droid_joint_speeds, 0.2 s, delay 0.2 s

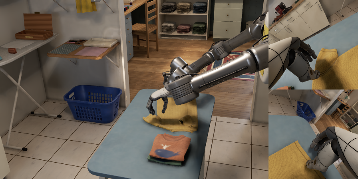R joints 42 37 -64 102 21 -105 118, 627 -225 864, 0 0 -100, 58 -82 0, 38, tips 14 24 134, 25 78 135, 6 78 135, -11 78 131. L joints 62 34 -91 106 27 -84 112, 618 60 877, 0 0 -100, -97 -26 0, 36, tips 14 -25 134, 25 -77 135, 6 -77 135, -11 -78 131. Torso joints 806. Base. Camera 219 1484 1703, 32 -85 -42, -94 -32 -5

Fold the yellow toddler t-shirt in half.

[0.10, -0.14, -0.05, -0.33, 0.00, 0.14, -0.04, 0.63, 0.000, 0.000, 0.000, 0.000, 0.000, 0.000, 0.000, 0.000, 0.000, 0.000, 0.000, 0.000, 0.04, -0.18, -0.04, -0.45, 0.04, 0.27, -0.12, 0.65, 0.000, 0.000, 0.000, 0.000, 0.000, 0.000, 0.000, 0.000, 0.000, 0.000, 0.000, 0.000, 0.000, 0.000, 0.000, 0.00]
